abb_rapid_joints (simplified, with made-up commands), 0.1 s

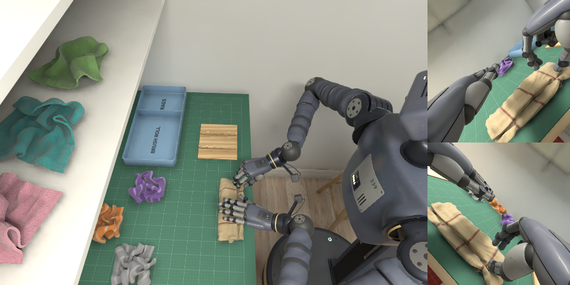R joints 20 63 -66 134 -22 -49 79, 429 -156 841, 44 16 -88, 83 30 47, 24, tips 15 27 124, 24 66 125, 6 67 125, -9 40 66, -21 39 59. L joints 63 25 -111 125 -15 -84 99, 429 -22 843, 44 -16 -88, -83 30 -47, 29, tips 57 -103 75, 27 -142 100, 4 -153 103, -18 -141 102, -39 -122 86. Torso joints 679. Base. Camera 513 447 1840, 3 -63 -78, -100 -4 0
T_ROB_R: MoveAbsJ [20.2,62.7,-65.7,134.0,-22.5,-48.8,78.8], v10, fine, tool0;
T_ROB_R: g_MoveTo 24.1;
T_ROB_R: Set_thumb [14.6,27.4,124.5];
T_ROB_R: Set_index [23.7,66.4,125.2];
T_ROB_R: Set_middle [6.3,66.5,125.4];
T_ROB_R: Set_ring [-9.4,40.2,65.6];
T_ROB_R: Set_little [-21.3,38.7,59.2];
T_ROB_L: MoveAbsJ [63.1,25.1,-111.2,124.6,-15.0,-83.7,98.5], v10, fine, tool0;
T_ROB_L: g_MoveTo 28.8;
T_ROB_L: Set_thumb [56.6,-103.4,74.6];
T_ROB_L: Set_index [26.7,-141.5,99.6];
T_ROB_L: Set_middle [4.1,-152.9,103.1];
T_ROB_L: Set_ring [-17.5,-140.9,102.1];
T_ROB_L: Set_little [-39.5,-121.7,86.4];
Set_torso [679.0];
Set_base [0.0,0.0,0.0];

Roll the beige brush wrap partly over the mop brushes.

T_ROB_R: g_MoveTo 26.7;
T_ROB_R: Set_thumb [49.6,47.4,118.5];
T_ROB_R: Set_index [25.8,93.4,125.2];
T_ROB_R: Set_middle [6.3,84.5,129.4];
T_ROB_R: Set_ring [-9.4,38.2,75.6];
T_ROB_R: Set_little [-21.3,37.7,62.2];
T_ROB_L: g_MoveTo 27.6;
T_ROB_L: Set_thumb [55.8,-103.6,75.0];
T_ROB_L: Set_index [26.7,-140.5,99.6];
T_ROB_L: Set_middle [4.1,-154.9,100.1];
T_ROB_L: Set_ring [-17.4,-145.1,97.7];
T_ROB_L: Set_little [-40.3,-122.6,85.5];
